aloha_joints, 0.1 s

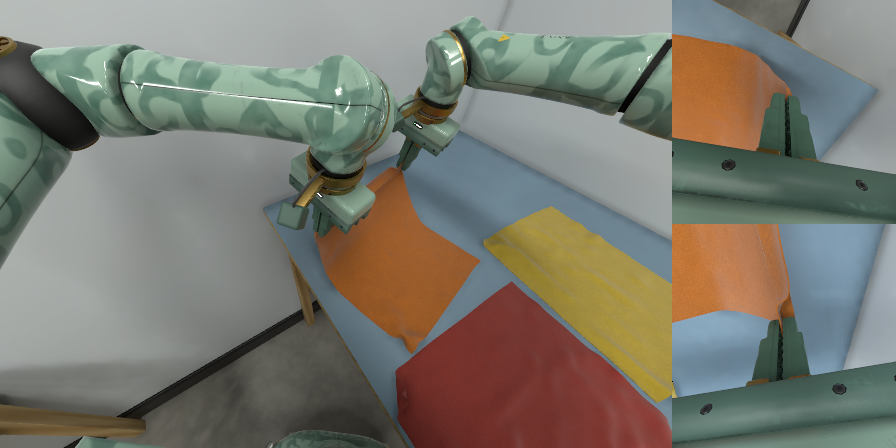R joints 116 18 -107 69 -99 84 -119, 640 -94 976, 18 13 -97, 59 78 22, 2. L joints 112 18 -92 110 134 -121 95, 440 56 979, 14 17 -97, 59 77 22, 2. Torso joints 256. Base. Head 6 49. Camera 179 8 1288, 66 6 -75, 10 -100 0
[1.951, 0.310, -1.609, 1.918, 2.331, -2.113, 1.664, 0.02, 2.020, 0.322, -1.874, 1.200, -1.731, 1.466, -2.073, 0.02, 0.256, 0.000, 0.000, 0.000, 0.098, 0.850]

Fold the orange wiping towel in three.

[1.903, 0.356, -1.627, 1.917, 2.265, -2.117, 1.619, 0.02, 1.966, 0.265, -1.861, 1.122, -1.739, 1.411, -2.064, 0.00, 0.256, 0.000, 0.000, 0.000, 0.099, 0.849]
